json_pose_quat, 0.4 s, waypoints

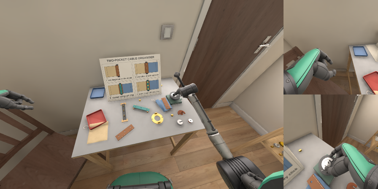R 598 -288 70, 42 26 -87, 49 -87 -2, 22, tips 15 21 125, 15 72 125, 6 43 74, -10 41 66, -21 40 59. L 438 486 200, 25 -37 -89, -86 -50 -3, 11, tips 15 -28 125, 15 -65 126, 7 -44 74, -10 -40 66, -21 -39 59. Base. Camera 137 -5 543, 70 -5 -71, -6 -100 1
{"right": {"position": [0.598, -0.288, 0.070], "rotation": [0.075, -0.937, -0.241, -0.243], "gripper": 0.022, "thumb": [0.015, 0.021, 0.125], "index": [0.015, 0.072, 0.125], "middle": [0.006, 0.043, 0.074], "ring": [-0.010, 0.041, 0.066], "little": [-0.021, 0.040, 0.059]}, "left": {"position": [0.438, 0.486, 0.200], "rotation": [0.101, 0.841, -0.488, 0.209], "gripper": 0.011, "thumb": [0.015, -0.028, 0.125], "index": [0.015, -0.065, 0.126], "middle": [0.007, -0.044, 0.074], "ring": [-0.010, -0.040, 0.066], "little": [-0.021, -0.039, 0.059]}, "base": [0.000, 0.000, 0.000]}

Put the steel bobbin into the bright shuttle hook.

{"right": {"position": [0.579, -0.293, 0.117], "rotation": [0.073, -0.935, -0.250, -0.241], "gripper": 0.021, "thumb": [0.015, 0.022, 0.125], "index": [0.015, 0.073, 0.126], "ring": [-0.010, 0.041, 0.065], "little": [-0.021, 0.039, 0.060]}, "left": {"middle": [0.006, -0.044, 0.074]}}
